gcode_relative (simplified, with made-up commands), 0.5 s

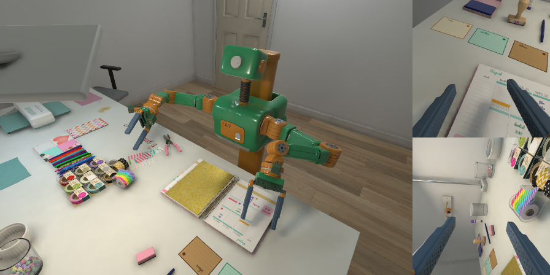R 522 -181 896, 87 44 -23, -21 -9 -97, 80. L 446 322 792, 74 22 -63, 42 -89 19, 80. Camera 846 465 1375, -62 -54 -58, -65 76 0

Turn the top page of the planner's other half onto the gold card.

T2 G91 G1 X0.2 Y-4.5 Z-25.3
